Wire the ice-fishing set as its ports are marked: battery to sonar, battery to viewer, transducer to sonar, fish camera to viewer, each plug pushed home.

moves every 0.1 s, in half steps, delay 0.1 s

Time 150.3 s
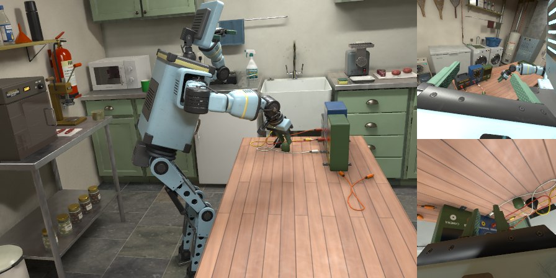C518 R571640638536588532435499576029e480574597 L523527769565507424424509435110e510587847

B497493503
B495487505
B494482507
B493477509
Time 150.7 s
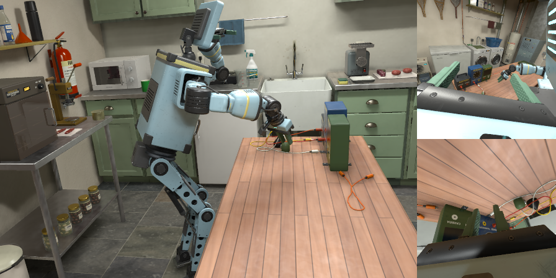C518 R572640635535588532434499575029e481574594 L522527766566507425425509435110e509587845

B491473511
B490470512
B489467513
B489465514
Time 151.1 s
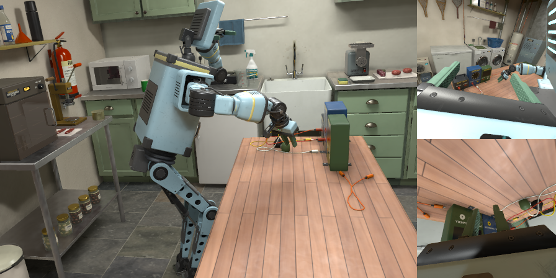C518 R575640627534588533431499573029e485574584 L521527756568507427427509432110e505587835

B489464515
B488463515
B488463515
B488464515
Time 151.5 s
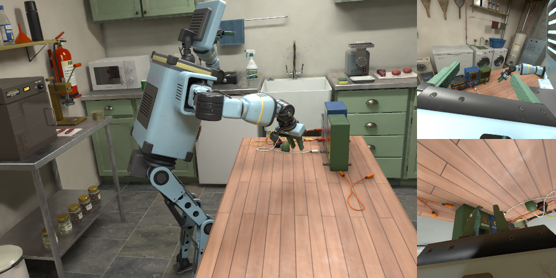C518 R579640616532588535428499570029e491574569 L520527742572507430430509429110e501587821

B489466514
B490469513
B491472511
B492475510
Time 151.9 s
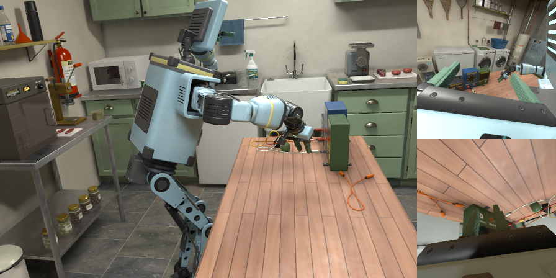C518 R584640606531588536425499567029e498574556 L519527730574508434433509426110e497587808

B493479508
B495484507
B497490504
B498495502
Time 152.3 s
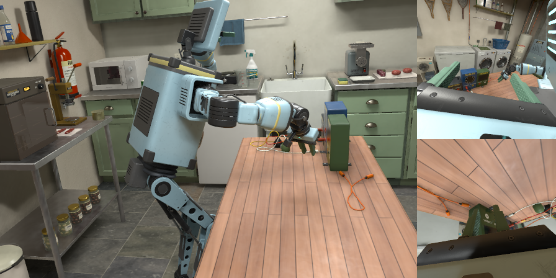C518 R587640601530588537424499565029e503574547 L519527722576508435435509425110e495587799

hold
hold
hold
hold
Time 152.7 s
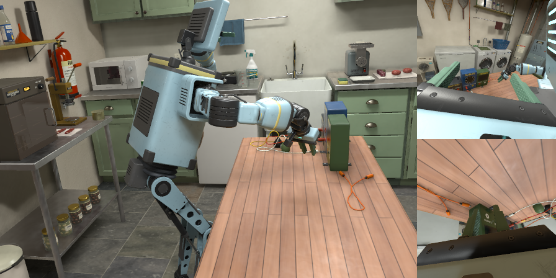C518 R587640601530588537424499565029e503574546 L519527722576507435435509425110e494587798

hold
hold
R503500500500498500500
R516506499500490500500
R534514499500480500500
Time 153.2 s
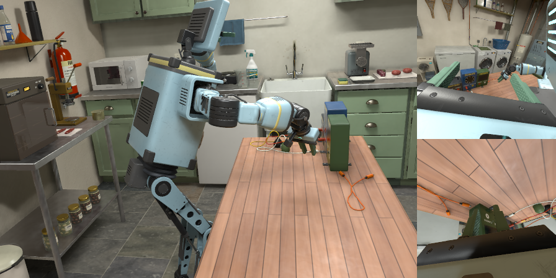C518 R587640600530588537423499564029e503574546 L519527722576507435435509425110e494587798

R550522498500472500500
R558526498500466500500
R561528499500464500500
R562526497500464497500
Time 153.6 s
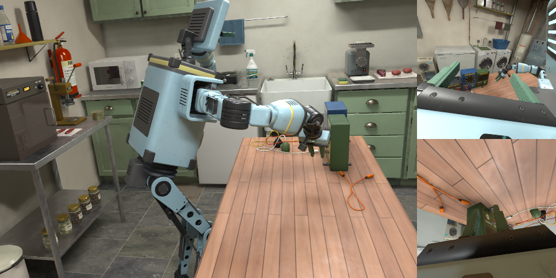C518 R596644600521588543412498548029e515578549 L519527722576508435435509424110e494587798

R562526497500462497500
R562528497499462499500
R562528497499464501500
R560526497500466500500
